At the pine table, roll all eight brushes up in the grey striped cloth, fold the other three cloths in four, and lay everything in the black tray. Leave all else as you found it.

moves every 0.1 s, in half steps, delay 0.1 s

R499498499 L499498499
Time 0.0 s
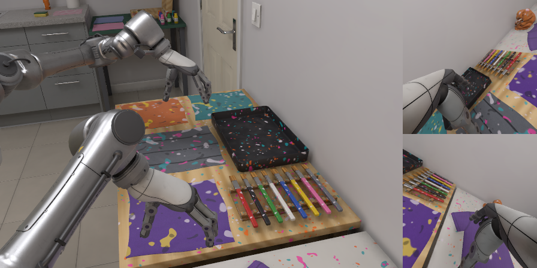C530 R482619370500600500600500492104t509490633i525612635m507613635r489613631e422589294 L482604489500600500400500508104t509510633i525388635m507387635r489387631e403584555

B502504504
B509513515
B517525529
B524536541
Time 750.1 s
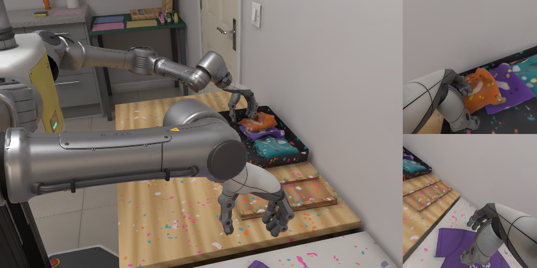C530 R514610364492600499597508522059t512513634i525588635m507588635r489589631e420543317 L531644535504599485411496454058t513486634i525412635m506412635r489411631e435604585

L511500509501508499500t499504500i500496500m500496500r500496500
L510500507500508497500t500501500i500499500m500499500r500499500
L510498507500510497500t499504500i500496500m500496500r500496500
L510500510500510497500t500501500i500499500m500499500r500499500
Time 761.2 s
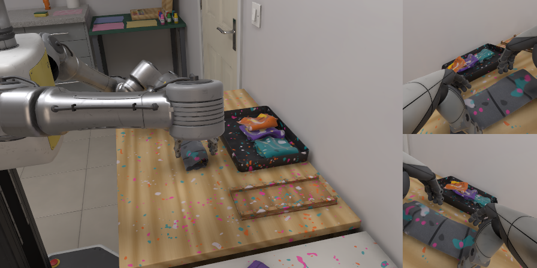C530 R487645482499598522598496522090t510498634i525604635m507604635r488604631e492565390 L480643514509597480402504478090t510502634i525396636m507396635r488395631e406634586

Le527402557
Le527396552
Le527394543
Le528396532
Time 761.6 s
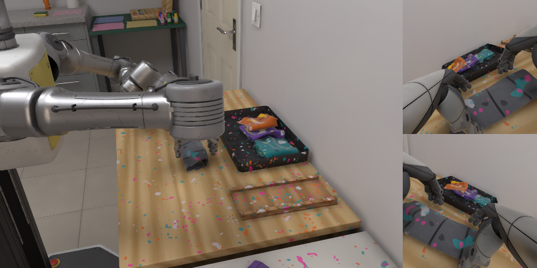C530 R487645482499598521598496522090t510498634i525604635m507604635r488604631e492565390 L480644514509598480403505478090t510502634i525396636m507396635r488395631e411616596

Le528398523
Le528402515
Le528404509
Le521426505
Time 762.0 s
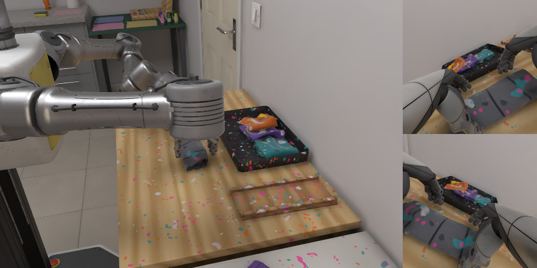C530 R487645482499598521598496522090t510498634i525604635m507604635r488604631e492565390 L480644514509598480403505478090t510502634i525396636m507396635r488395631e417595602

hold
hold
hold
R499502499 L499504499
R499508499 L497508497
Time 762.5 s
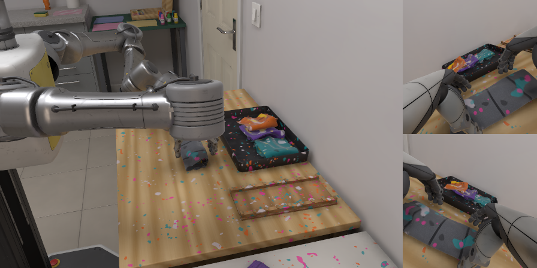C530 R486645482499598522598496522090t510498634i525604635m507604635r488604631e492565390 L480643515509597480403504478090t510502634i525396636m507396635r488395631e419586602

R499514499 L496514496
R499516499 L496520496
R499518499503500500500 L496524496499500501500
R496518498 L496522496
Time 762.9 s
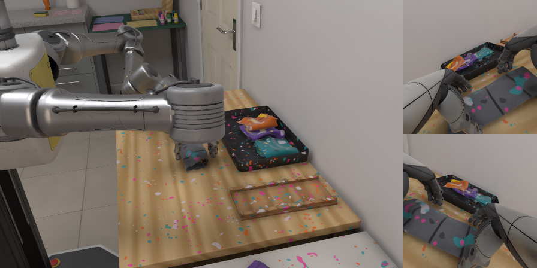C530 R487647482499598521598496522090t510498634i525604635m507604635r488604631e492567390 L480647514509598480403504478090t510502634i525396636m507396635r488395631e419589602

R497514497 L497516497
R499508499 L497510497
R499504499 L499504499
hold
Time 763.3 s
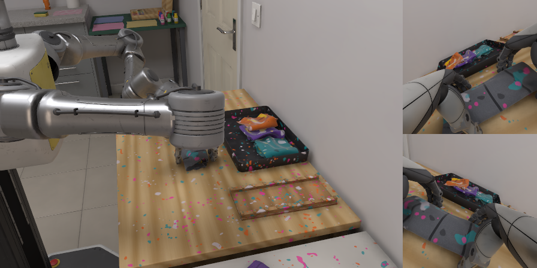C530 R486651482499597523598496522090t510498634i525604635m507604635r488604631e492570390 L479650514508597479402503478090t510502634i525396636m507396635r488395631e419592602

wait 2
Ri500499500m500499500r500498500 Lt500498500i500502500m500503500r500503500
Rt500505500i499497500m500498500 Lt500497500i500501500m500501500
Rt500501500i500499500r500499500 Lt500493501i499504501m500502500
Rt500502500i500498500r500499500 Lt500499500i500501500m500501500
Rt500506500i500495500m500497500r500497500 Lt500498500i500503500m500504500r500503500
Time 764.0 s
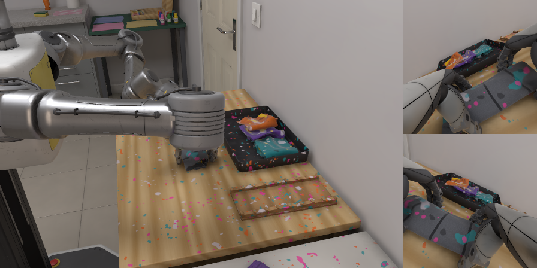C530 R486651482499597523598496522086t510501634i525602635m507603635r488603631e492570390 L479651514508597479402503478084t511498635i525399636m507397635r488398631e419592602

Rt500512501i499493501m500496500 Li500499500m500501500r500504500
Rt500512501i499493501m500495500 Lt500493500i500503500m500502500r500505500
Rt500498500i500501500m500499500 Lt500501500i500500499m500501500r500501500
Rt499494499 Li500498500m500501500
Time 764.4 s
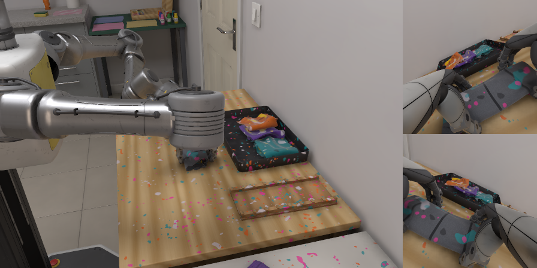C530 R486651482499597523598496522071t512509635i524595636m506598635r488600631e492570390 L479651514508597479402504478078t511495634i525401636m507400635r488402631e419592602

Rt499492498 Lt500497500i500501500m500503500r500503500
Rt499494499 Lt500490500i500504501m500504500
Lt500488500i500507500m500504500
Rt500500501 Lt500491500m500503500r500502500
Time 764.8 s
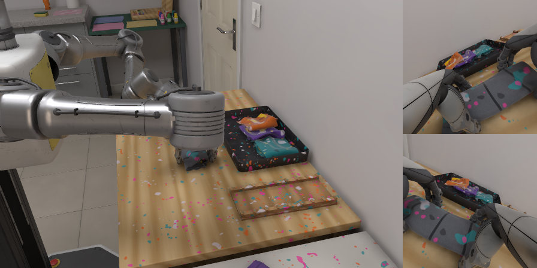C530 R486651482499597523598496522082t511501633i525599636m507599635r488600631e492570390 L479651514508597479402503478072t512491635i525402636m507403635r488405631e419592602

Rt500502500 Lt500496500i500503500m500503500r500504500
Rt501505500i500497500m500497500r500497500 Lt499499500i500501500r500503500
Ri500499500m500499500r500494500 Lt499503500i500499500m500501500r500501500
Rt500509501i500495500m500496500r500493500 Lt499506499m500498500r500497500
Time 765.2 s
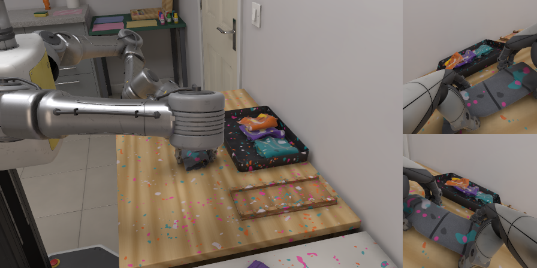C530 R486651482499597523598496522078t511504634i525598636m506598635r488598631e492570390 L479651514508597479402503478065t512487635i525406636m507406635r489407631e419592602

Rt500512500i500493500m500495500r500494500 Lt499507499i500498499m500497500r500496500
Rt500500501i500499500m500499500r500502500
Rt499496500r500504500
Rt499496500i500501500m500499500r500502500 Lt500499500i500501500r500503500
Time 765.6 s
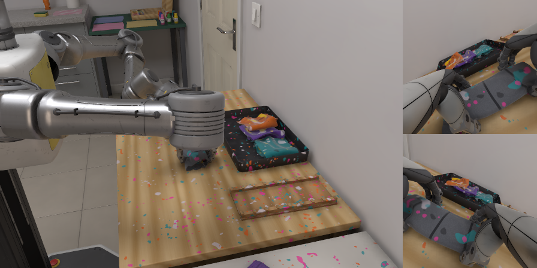C530 R486651482499597523598496522067t512511634i525594636m506595635r488594631e492570390 L479651514508597479402503478074t511494634i525404635m507404635r488403631e419592602

Rt500498499i500500499m500499500r500498500 L497498497t500494500i500504500m500502500r500506500
Rt500505500i500497500m500498500r500494500 Lt500498500i500502500m500501500r500501500
Rt500510500i500495500m500497500 Lt500497500i500502500r500501500
Rt501512500i500493501m500496500r500495500 Li500502500m500502500r500501500
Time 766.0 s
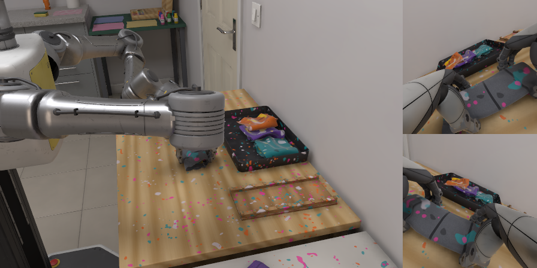C530 R486651482499597523598496522069t512509634i525593635m506594635r488592631e492570390 L479651514508597479402504478069t512491634i525407635m507405635r489407631e419592601

R500498500500498500500t500511499i500494500m500496500 Lt500499500i500501500m500501500r500503500
Rt500507499i500495500m500495500r500495500 Lt500495500i500504500m500502500r500505500
Rt500504500r500495500 Lt501490500i500506500m500503500r500505500
Rt500502500m500496500r500495500 Lt501489499i500507500
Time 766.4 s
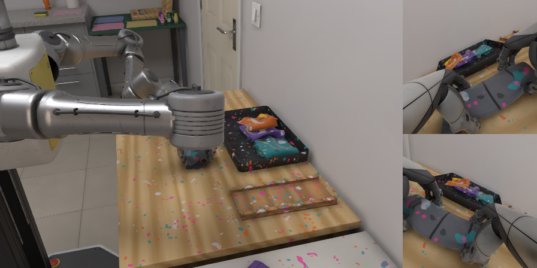C530 R487651482498597522597496523056t513517634i525589636m506589635r489587631e492570390 L479651514508597479402503478065t512489634i525409635m507406635r489409631e419592601

Rt500502500 Lt501488499i500507500m500504499r500504500
Rt500500499i500499500m500499500r500501500 Lt501487499r500505500
Rt500501500 Lt501487499i499507500m500503500
Rt500506500i500497500m500499500r500498500 Lt501487499i499507500r500502500
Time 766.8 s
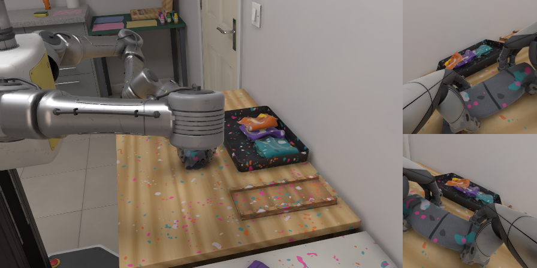C530 R487651482498597522597496523057t513514634i525588636m506588635r488585632e492570390 L479651514508597479402504478062t512488634i525411635m507410635r489410631e419592601

Rt501511499i500494499m500497499 Lt501487499
Rt501513498i500493499m500496499 Lt501486499
Rt501513498 Lt501486499
Rt501513499 Lt501487499i500508499
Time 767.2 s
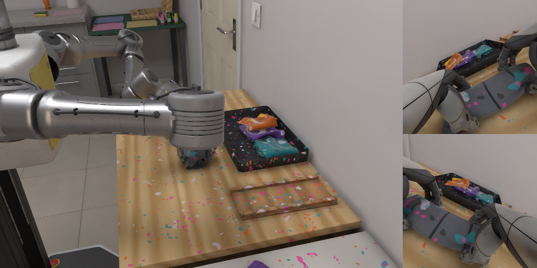C530 R487651482498597522597496523056t513516634i525587635m506588635r488583632e492570390 L479651514508597479402504478060t512487634i525411636m507410635r489410632e419592601

Rt501513499 Lt501487499m500503499
R497498500501500501500t501513499 Lt501487499
Rt501513499 Lt501487499
Rt501513499r500499500 Lt501487499m500503500
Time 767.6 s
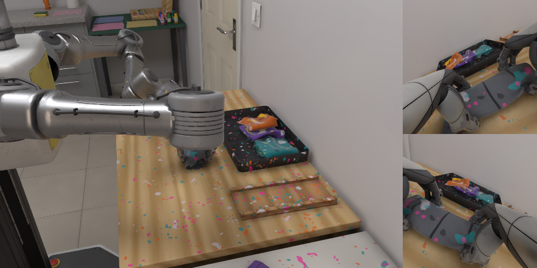C530 R486651482498597523597497522056t513516634i525587635m507588635r488583632e492570390 L479651514508597479403504478060t512487634i525411635m507410635r489410632e419592601

Rt501513499i499493500 Lt501487499
Rt501513498 Lt501487499
Rt501513498m500495500 Lt501487499
Rt501513498 Lt501487499
Rt501513498 L500498497t501487499
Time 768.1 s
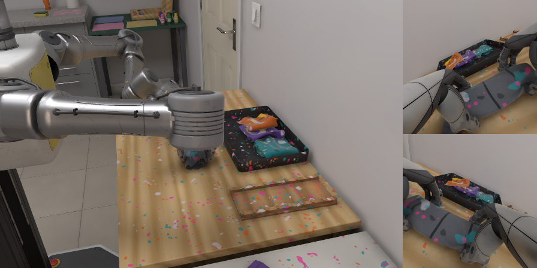C530 R486650482498597523597497522056t513516634i525587636m506588635r488583632e492570390 L479651514508597479403504478060t512487634i525412635m507410635r489410632e419592601

Rt501513498 Lt501487499
Rt501513498 Lt501487499
Rt501513498 Lt501487499
Rt501513498 Lt501487499
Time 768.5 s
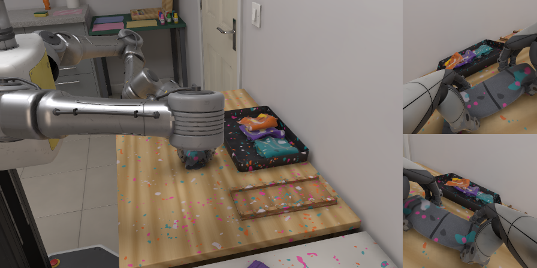C530 R486650482498597523597497522056t513516634i525587636m506588636r488583632e492570390 L479650514508597479403503478060t512487634i525412635m507410635r489410632e419592601

Rt501513498 Lt501487499
Rt501513498 Lt501487499
Rt501513499 Lt501487499
Rt501513499 Lt501487499
Rt501513499 Lt501487499
Rt501513498 Lt501486499
Rt501513498 Lt501486499
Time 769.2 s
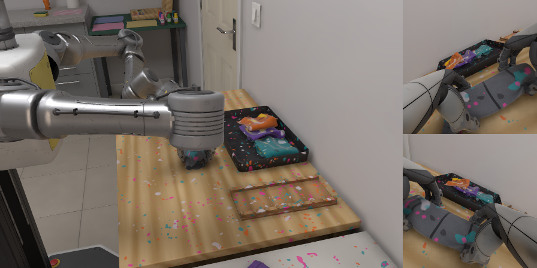C530 R486650482498597523597497522056t513516634i525587636m506588636r488583632e492570390 L479650514508597479402503478060t512487634i525412635m507410635r489410632e419592601

Rt501513498 Lt501486499
Rt501513498 Lt501486499
Rt501513498 Lt501486499
Rt501513498 Lt501486499
Rt501513498 Lt501486499
Rt501513499 Lt501486499
Rt501513499 Lt501486499
Rt501513499 Lt501486499
Rt501513498 Lt501486499
Rt501513498 Lt501486499
Rt501513498 Lt501486499
Rt501513498 Lt501486499
Rt501513498 Lt501486499
Rt501513498 Lt501486499
Rt501513498 Lt501486499
R499498499t501513499 L499498499t501486499
R499496499t501513499 Lt501486499
Rt501513499 L499496499t501487499
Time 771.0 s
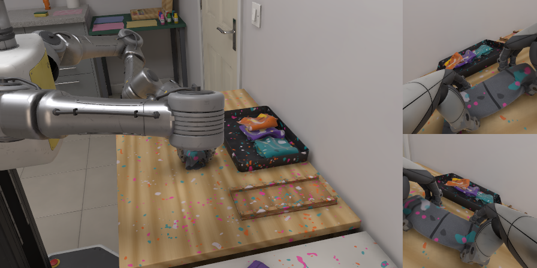C530 R486650482498597523597497522056t513516634i525587636m507588636r488583632e492570389 L479650514508597479402503478060t512487634i525412635m507410635r489410632e419592601

R499496499t501513498 L499496499499500501500t501487499e503490500
R499496499t501513498i500493499r500499500 L499496499t501487499
R499496499499500501500t501513498 L499496499t501486499
R499496499t501512499i500493499m500495499r500499500 L499496499t501486499i499506500m500503500
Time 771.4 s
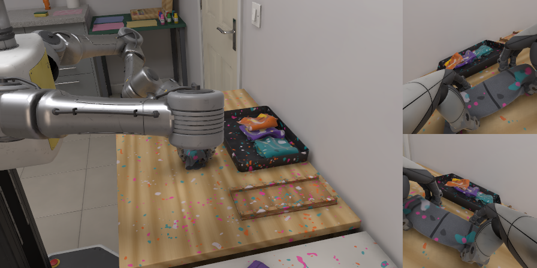C530 R486650482498597523597497522053t513518634i525586636m507588636r488582632e492569389 L479649514508597478402503478058t512486634i525413635m507410635r489410632e419590602

R499496499t501512499 Lt501487499
R499496499t501512499r500499500 L499498499t501488499
R499496499t500508499i499494500m500494500r500497500 L499496499t500492499i500506500m500504500
R499496499t500508498i499493499 Lt500491499r500502500
